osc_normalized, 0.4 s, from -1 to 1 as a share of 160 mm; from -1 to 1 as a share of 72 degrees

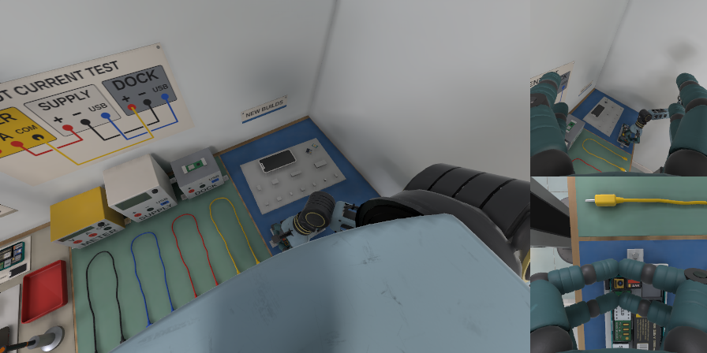R 202 -144 56, 0 37 -93, 100 0 0, 0, tips 19 -6 109, 19 7 109, -19 7 108, -19 -7 108. L 427 313 651, 25 -96 -7, -88 -26 40, 112, tips 19 66 131, 19 -66 131, -19 -66 131, -19 66 131. Base. Head -28 60. Camera 110 -30 720, 44 -24 -87, -48 -88 0

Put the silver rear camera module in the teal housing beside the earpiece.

[0.023, -0.020, 0.019, 0.000, 0.000, 0.000, 1.00, 0.000, -0.014, 0.002, 0.000, 0.012, 0.000, 0.000, 0.010, -0.004, 0.000, -0.009, -0.005, 0.000, 0.000, 0.000, 0.000, 0.000, 0.000, -1.00, 0.000, 0.000, 0.000, 0.000, 0.000, 0.000, 0.000, 0.000, 0.000, 0.000, 0.000, 0.000, 0.000, 0.000, 0.000, 0.000, 0.000]
